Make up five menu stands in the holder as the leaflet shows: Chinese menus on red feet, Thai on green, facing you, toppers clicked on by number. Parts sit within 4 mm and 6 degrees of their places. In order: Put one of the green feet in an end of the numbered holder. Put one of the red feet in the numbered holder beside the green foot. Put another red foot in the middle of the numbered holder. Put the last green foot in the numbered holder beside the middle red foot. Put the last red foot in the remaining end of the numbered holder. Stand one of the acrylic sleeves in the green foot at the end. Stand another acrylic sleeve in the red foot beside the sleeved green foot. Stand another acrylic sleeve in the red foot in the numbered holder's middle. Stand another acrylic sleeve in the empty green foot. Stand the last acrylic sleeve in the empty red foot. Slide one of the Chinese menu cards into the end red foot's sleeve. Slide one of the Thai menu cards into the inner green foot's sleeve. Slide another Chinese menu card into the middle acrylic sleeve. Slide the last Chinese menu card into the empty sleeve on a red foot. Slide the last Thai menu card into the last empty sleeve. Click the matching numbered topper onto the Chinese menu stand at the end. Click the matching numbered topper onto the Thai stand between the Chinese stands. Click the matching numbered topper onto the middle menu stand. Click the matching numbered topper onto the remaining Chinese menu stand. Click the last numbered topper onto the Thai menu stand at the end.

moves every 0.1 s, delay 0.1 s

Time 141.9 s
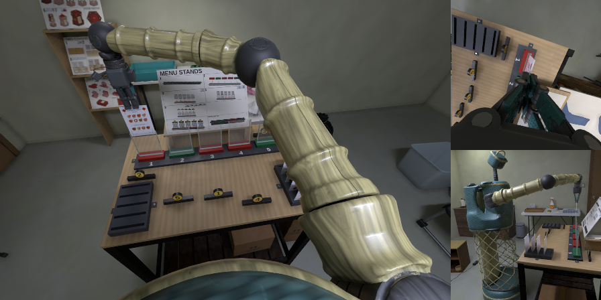C544 R409598416500600500483500599001e521545375 E481544

R500546500
R500547500
R500541499
R500531499
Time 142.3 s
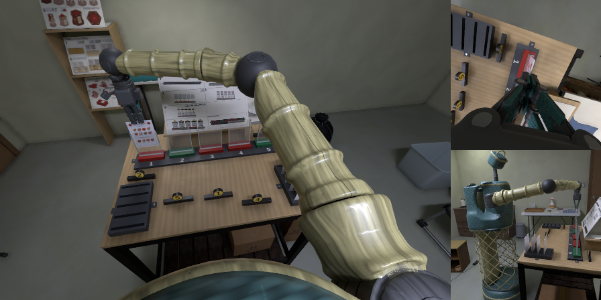C544 R409617416500600500483500599001e522554377 E481544

R500520500
R500510500
R500504499
hold
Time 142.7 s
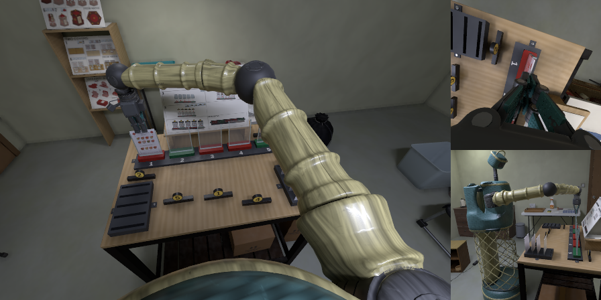C544 R408627416500600500483500599001e522559378 E481544

hold
R500499500
R500499500500500500510
R500499500500500500508
hold
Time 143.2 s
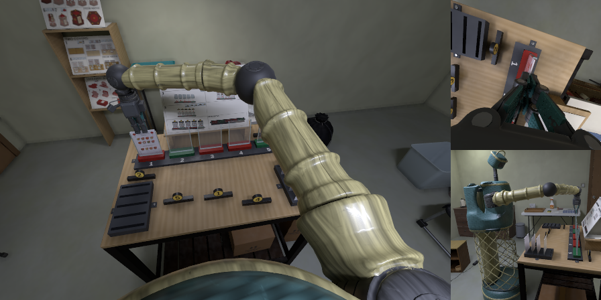C544 R409628416500600500483500599003e522559378 E481544

hold
R500499500
R500493500
R501487499
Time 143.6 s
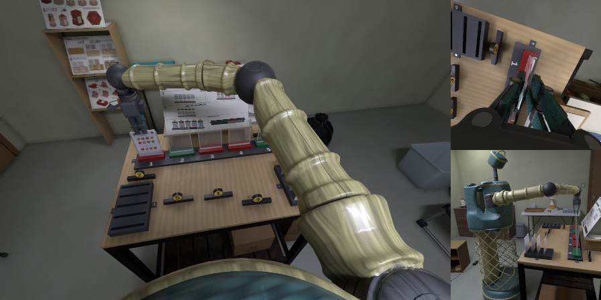C544 R409627416500600500483500599014e522559378 E481544

R504481499
R510480498500500500503
R522483496500500500503
R536489494
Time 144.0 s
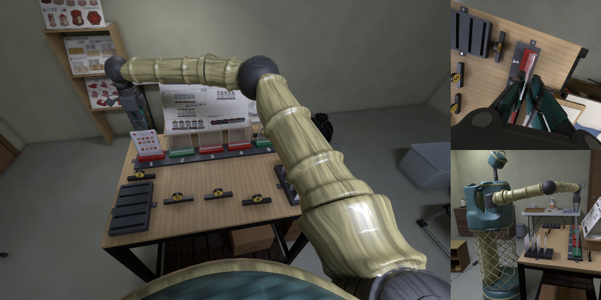C544 R410621416500600500483500599014e525555378 E481544

R549496493e553496506
R558501491e561499505
R562503490e564499502
R562502490e562500499
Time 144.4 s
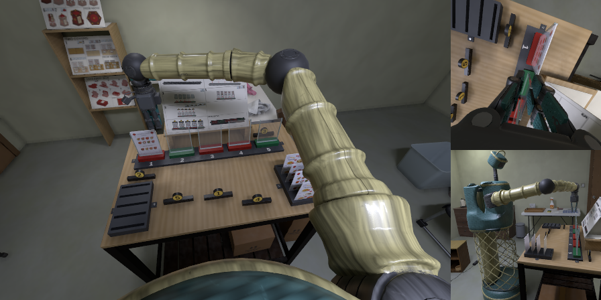C544 R431618412500600501483499599017e546552380 E481544

R562502489
R562503489499500499503
R562503490
R562503490
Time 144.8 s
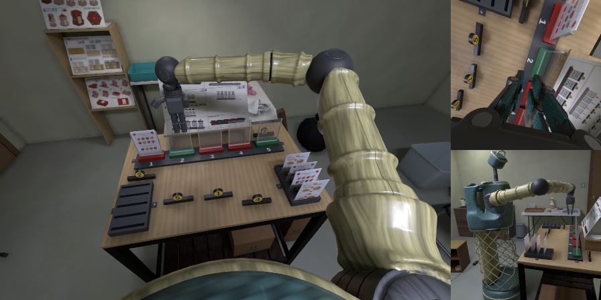C544 R455619408499600501483499599017e574552378 E481544

R562503490e560505483
R562503489e558509481
R562503490
R563503490499500499503
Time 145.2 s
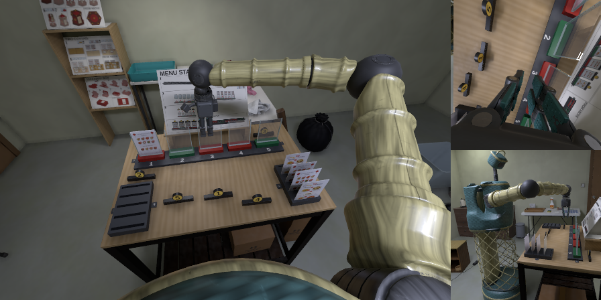C544 R485620403499600501483499599020e601554371 E481544

R562503489
R562502489499500500504
R561502490e552513465
R562503490e549515463
